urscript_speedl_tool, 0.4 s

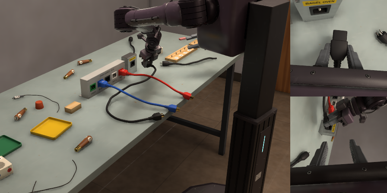R 231 651 1901, -97 22 -11, -20 -96 -19, 46. L 11 758 1875, -14 85 50, 77 -22 60, 33. Base. Camera 834, 0 45 89, 100 0 0

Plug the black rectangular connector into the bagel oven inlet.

speedl(in_tool([0.000, 0.000, 0.000, 0.00, 0.00, 0.00]), a=5) # right
rq_move(149) # right
speedl(in_tool([0.035, -0.038, 0.032, 0.61, 0.26, -0.25]), a=5) # left
rq_move(255) # left
set_base([0.000, 0.000, 0.000])
